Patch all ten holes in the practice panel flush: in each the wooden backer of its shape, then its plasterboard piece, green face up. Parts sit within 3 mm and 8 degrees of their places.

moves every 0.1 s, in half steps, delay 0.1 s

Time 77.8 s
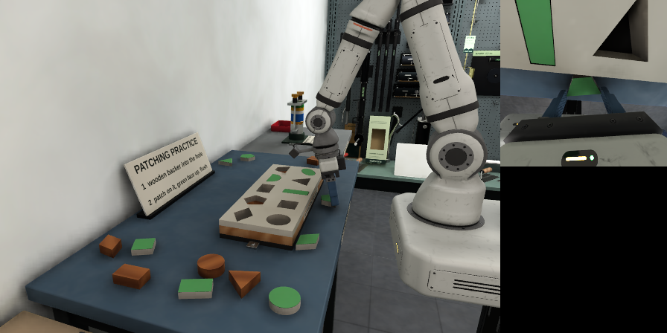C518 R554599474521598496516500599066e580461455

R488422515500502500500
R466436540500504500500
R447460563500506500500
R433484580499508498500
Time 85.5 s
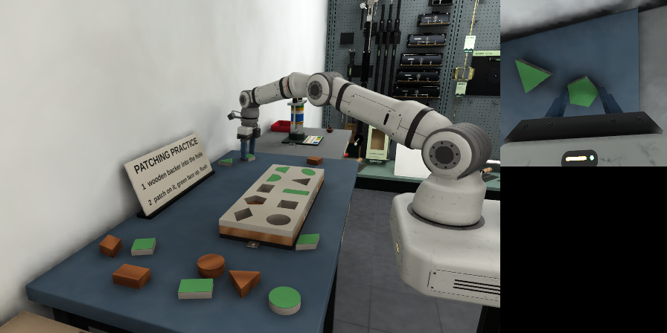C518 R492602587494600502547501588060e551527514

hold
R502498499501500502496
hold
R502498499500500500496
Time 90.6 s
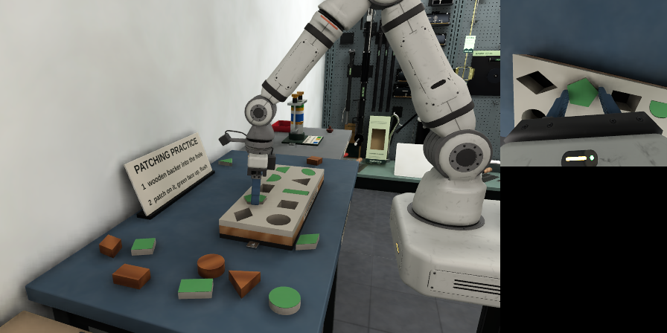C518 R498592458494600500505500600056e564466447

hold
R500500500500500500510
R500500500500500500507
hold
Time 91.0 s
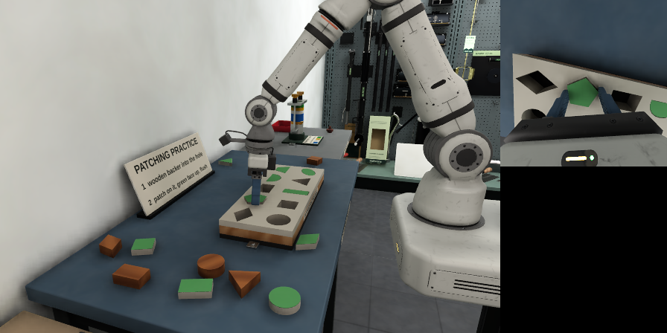C518 R498592458494600500505500600059e564466447

hold
R496490497500502500500
R488472495
R468464485499506503496
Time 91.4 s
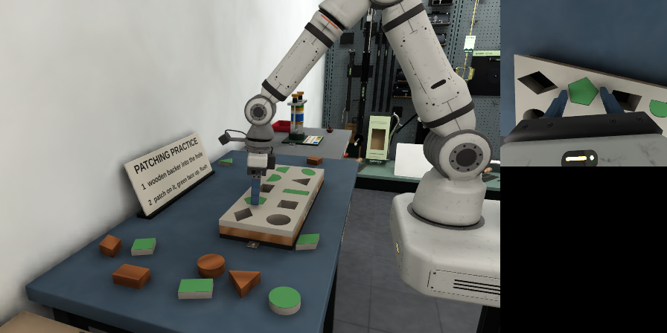C518 R497591458494600500505500600063e564466447

R440470470500510504500
R415482458500514504500
R403492451500518504500
R397498449500518504500
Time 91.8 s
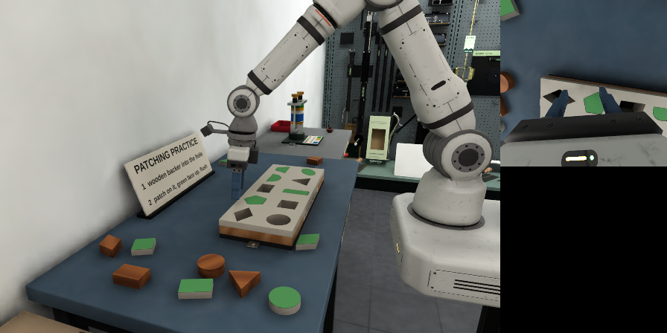C518 R483585451491600501513500599059e561468444

R397500449501518506500
R396500450501518506500
R397500449501518506500
R397500449501518506500
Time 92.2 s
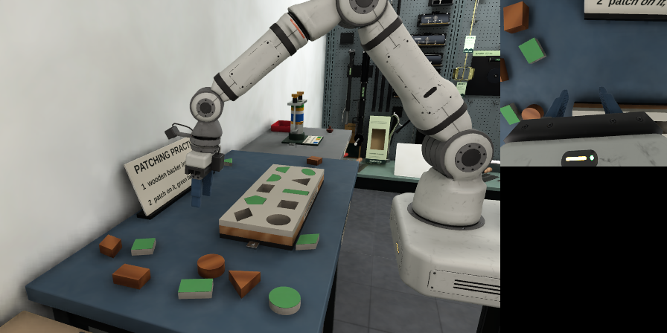C518 R462585441488599504527500596059e549476439

R397500449501518506500
R396500450501518506500
R397500452503518505500
R397500449503518505500
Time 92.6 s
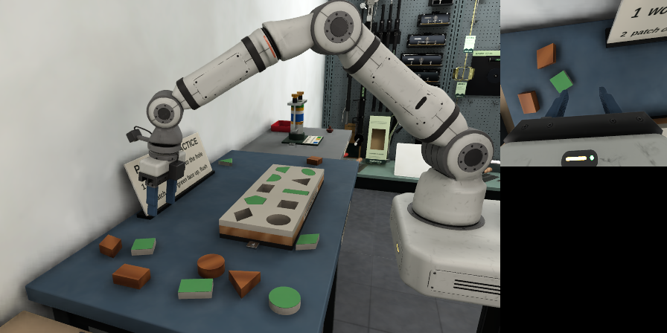C518 R440585430486599507539499592059e535489433

R397502449501518506500
R408508457501516506500
R429516467503512505500
R455520478502508504500
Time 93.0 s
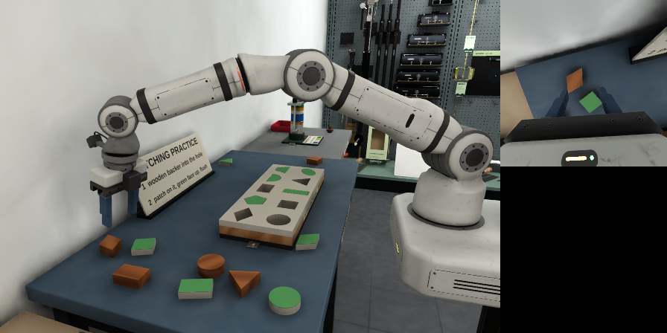C518 R420587421484598510550499586059e521511427

R477518490
R492512497
hold
R500500500
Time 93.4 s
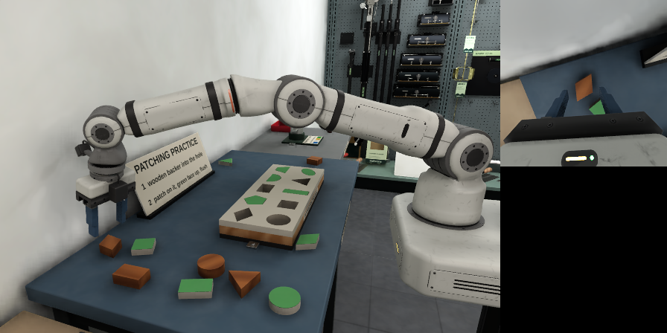C518 R415591419484598511553499585059e517523425

hold
hold
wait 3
R502520499
R502540499
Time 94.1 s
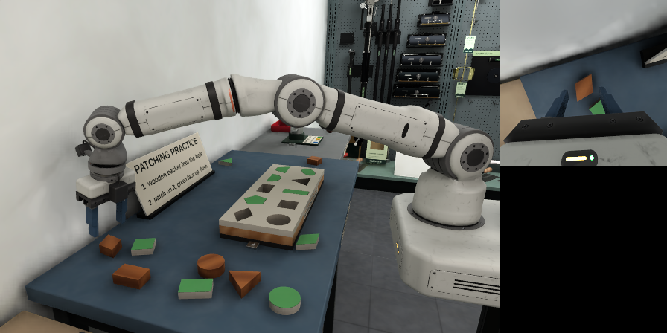C518 R415591419483598511552499585059e517523425

R500548500500498500500
R498540501500498500496
R501524502500500500500
R502510499
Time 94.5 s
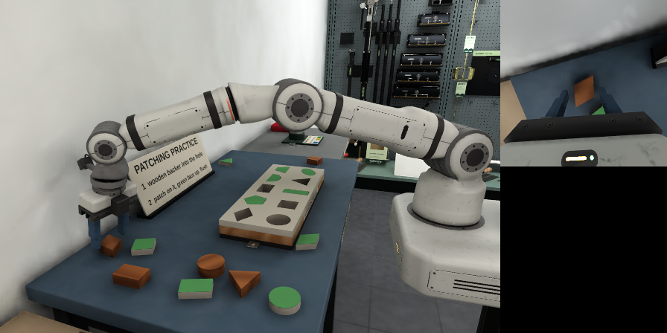C518 R415599419483598511552499586059e516526425

hold
R502500499500500500496
hold
R500500500500500500496
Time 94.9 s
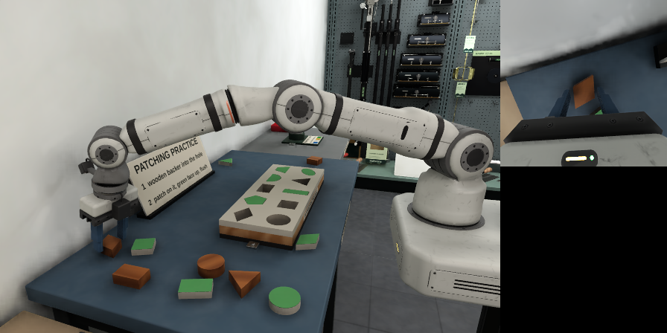C518 R415600419483598511552499585051e516526425

hold
R500498500500500500496
hold
R501500502500500500496
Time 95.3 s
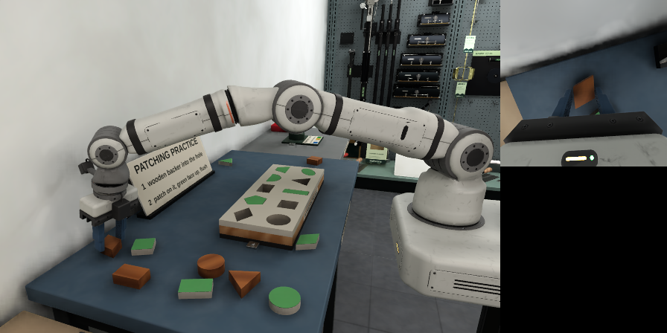C518 R415600419483598511552499585043e516526425

hold
R500498500500500500496
R502482499
R507462501500502500496
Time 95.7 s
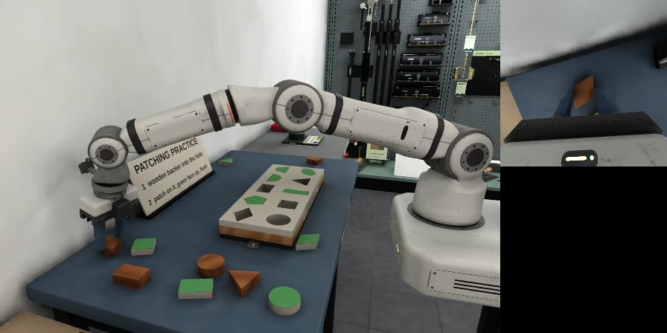C518 R415600419483598511552499585039e516526425

R522440504500506500500
R539432511500512500500
R565440516500520500500
R585454521500528500500
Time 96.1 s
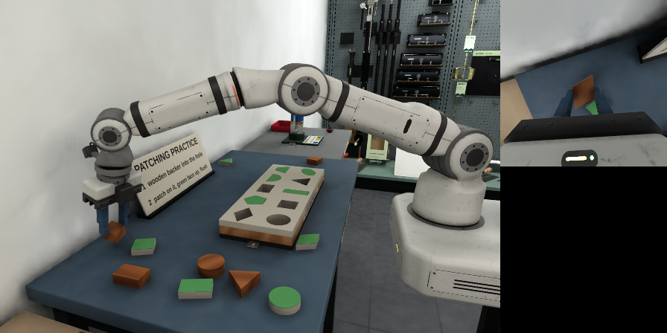C518 R420590420483598512556499583039e520515425

R595470523500532500500
R600484525500532500500
R603494526499532498500
R603498526499532498500
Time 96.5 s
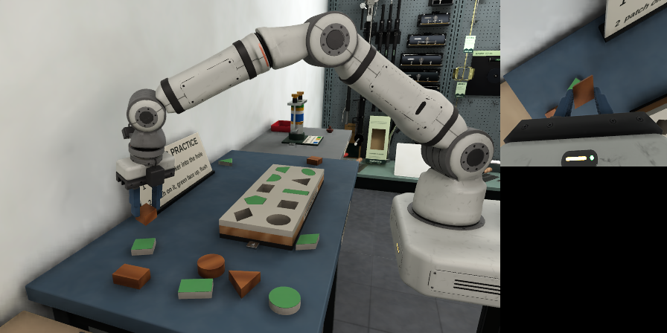C518 R439583424485598515572500569039e533493427

R603500526499532498500
R601500526501534497500
R601500526501534497500
R602500524499532498500
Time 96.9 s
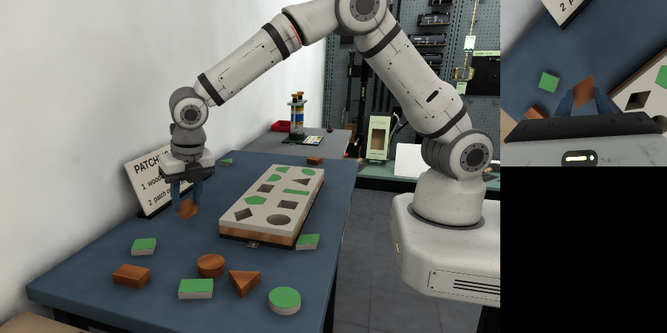C518 R460583430490598518586500550039e546479430

R602500524500532500500
R598502524502532499500
R582508519501526497500
R559514514499518498500
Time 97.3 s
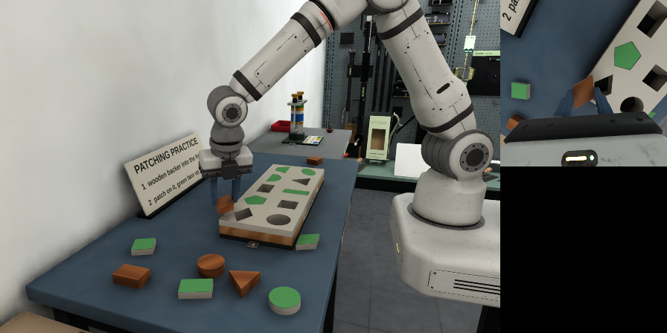C518 R481583435494598520596500529039e558470432

R533516508500510500500
R513516504
hold
R500504500
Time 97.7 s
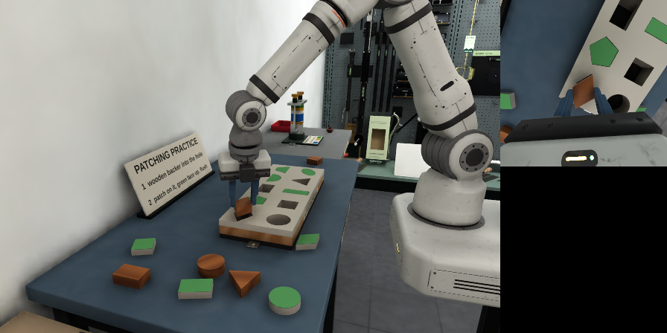C518 R490586437496598521598500520039e561468433

R500500500
hold
hold
hold
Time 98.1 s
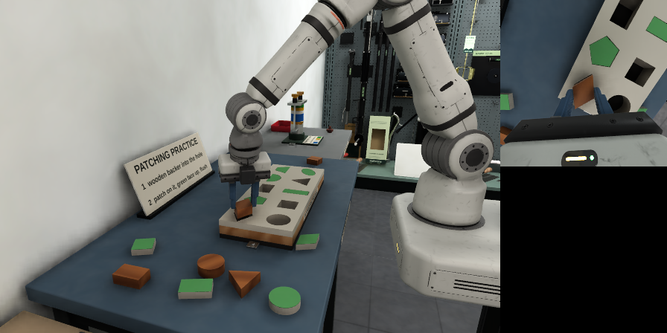C518 R490587437496598521598500520039e561468433

R500500500
R502502499
R502506499
R502508499
R500510500
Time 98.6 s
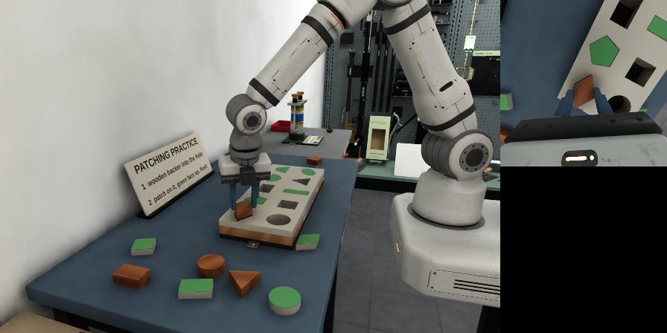C518 R490588437496598521598499520039e561468433

R500510500
R500500500
hold
hold
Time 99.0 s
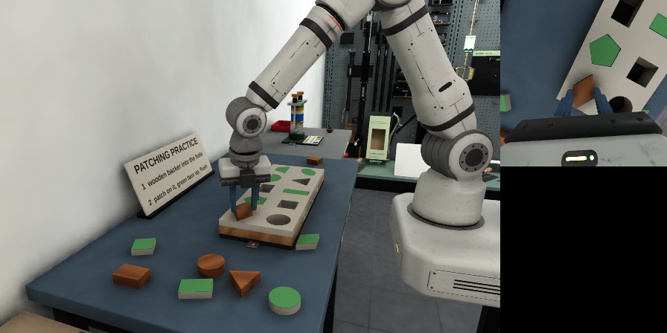C518 R490589437496598521598499520039e560469432

hold
hold
hold
R500498500
R498496501500502500500
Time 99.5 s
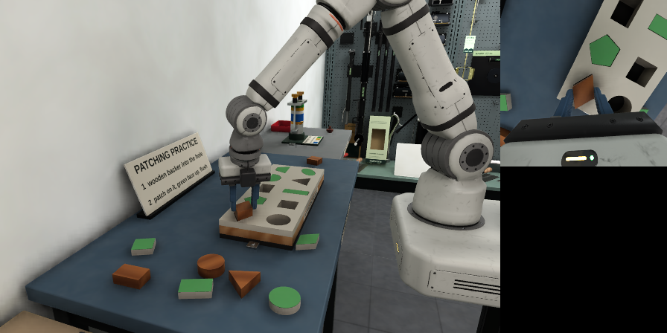C518 R490588437496598521598499520039e560468432

R498494501
hold
hold
R500504500
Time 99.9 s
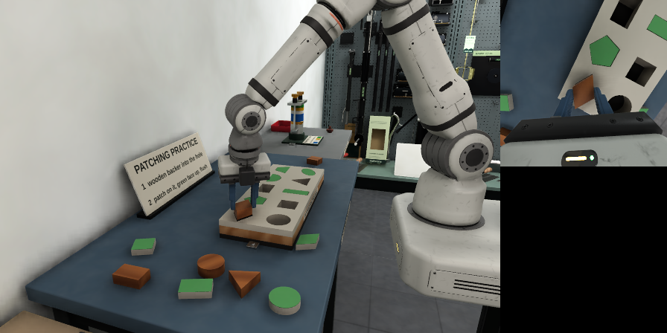C518 R490588437496598521598500519039e561468433

R500508500
R502510499
R502510499
R500510500
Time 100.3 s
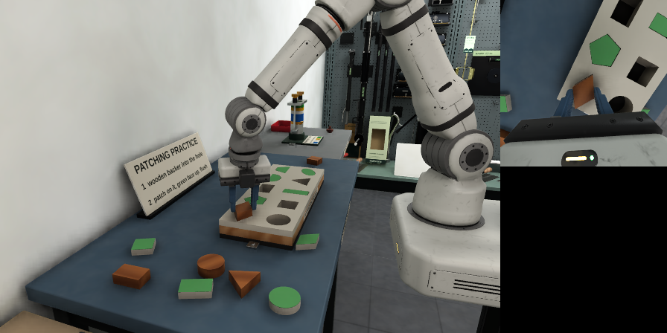C518 R490589437497598521598499519039e560469432

R500510500
R500510500
R500508500
hold
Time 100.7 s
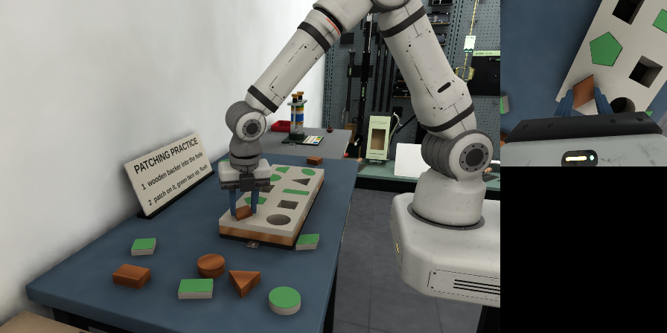C518 R490591437496598521598499519039e558469432

hold
R501500502500500500510
R500500500500500500507
R500500500
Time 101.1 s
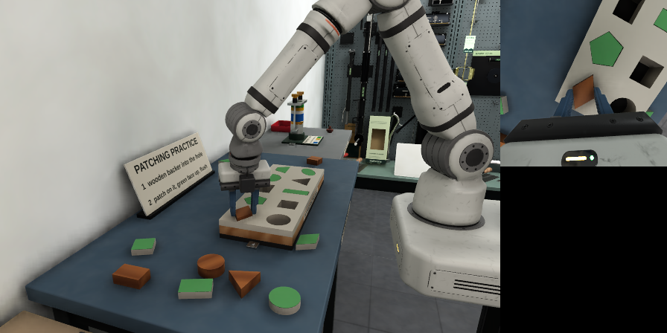C518 R490592437497598521598499519044e558470432

hold
R502498499500500500528
R499488494
R495474487497498499500
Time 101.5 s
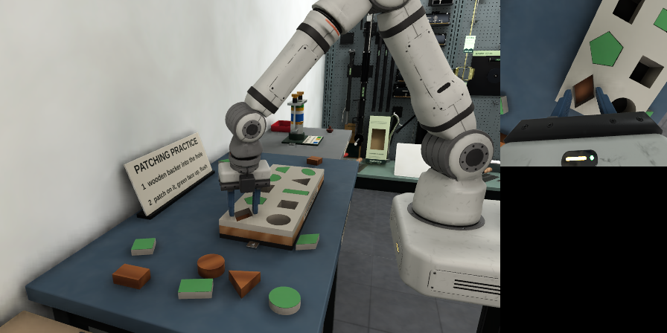C518 R490592437497598521598499519051e558470432

R484468465495496498500
R474474437490494498500
R465484415487492497500
R460494401485492497500
